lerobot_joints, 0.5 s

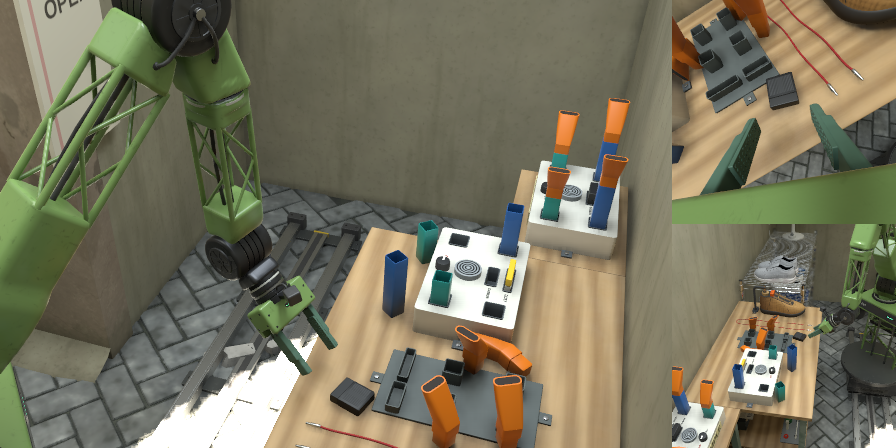R joints -15 39 137 -99 45 -3, 667 -10 63, 33 -63 -70, -90 -44 -3, 66. Torso joints 563. Base. Camera 239 -874 1049, 38 72 -58, 89 -46 1
{"j1.pos": -15.1, "j2.pos": 39.2, "j3.pos": 137.2, "j4.pos": -98.9, "j5.pos": 44.7, "j6.pos": -2.8, "grip.pos": 63, "t1.pos": 562.8, "forward.pos": 0.0, "left.pos": 0.0, "turn_left.pos": 0.0}

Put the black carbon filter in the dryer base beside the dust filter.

{"j1.pos": -12.1, "j2.pos": 42.4, "j3.pos": 135.8, "j4.pos": -101.9, "j5.pos": 44.5, "j6.pos": -2.5, "grip.pos": 63, "t1.pos": 562.8, "forward.pos": 0.1, "left.pos": 0.1, "turn_left.pos": 0.0}
